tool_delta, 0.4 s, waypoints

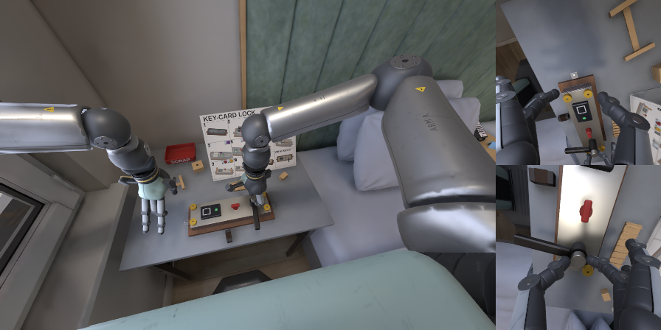R 23 551 301, 0 100 0, -45 1 89, 23, tips 0 -22 145, 23 78 145, 0 19 146, -23 78 145. L -262 502 259, 0 100 0, 13 0 99, 59, tips 0 39 145, 23 -100 131, 0 -38 147, -23 -99 132. Base. Camera 656, 0 77 64, 100 0 0

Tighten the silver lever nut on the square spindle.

R500500500500500500505t500497500i500511494m500503500r500511494 L500500500500500500501t500500500i500497497m500500500r500497497 B500500500
